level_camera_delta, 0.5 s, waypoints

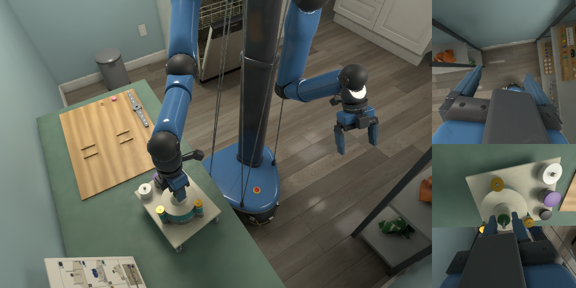R -148 740 415, 0 100 -1, -64 0 77, 34. L 421 692 544, 23 88 -41, -97 15 -21, 94. Base. Camera 930, -3 78 63, 100 4 0

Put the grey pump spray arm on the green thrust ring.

R500483500500500500500 L500500500 B500500500
